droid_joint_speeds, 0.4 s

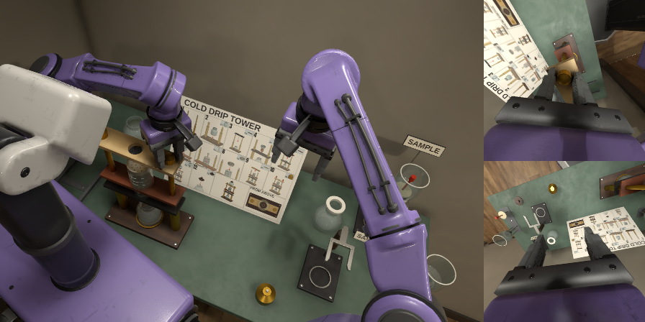R joints 139 39 77 92 1 -136 96, 432 -159 1203, 0 0 -100, -18 98 0, 74. L joints 96 40 115 122 -12 -145 -145, 351 104 1076, 0 0 -100, -94 34 0, 35. Torso joints 699. Base. Camera 12 -266 1729, 54 29 -79, 59 -80 11

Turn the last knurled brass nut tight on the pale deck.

[0.00, 0.00, 0.00, -0.01, 0.00, 0.00, 0.00, 0.21, 0.47, 0.11, -0.47, -0.01, -0.19, 0.54, 1.34, 0.62, -0.001, 0.000, 0.000, 0.000]
